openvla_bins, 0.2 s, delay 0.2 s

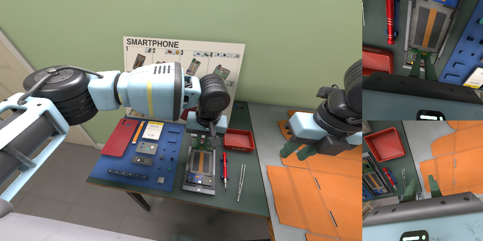R 284 84 357, 0 66 75, 99 13 -11, 30. L 73 75 488, 0 66 75, -99 -13 11, 12. Base. Head 9 49. Camera 441, 0 -66 -75

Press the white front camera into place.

128 128 128 128 128 128 69 123 127 128 128 128 128 28 128 128 128 128 128
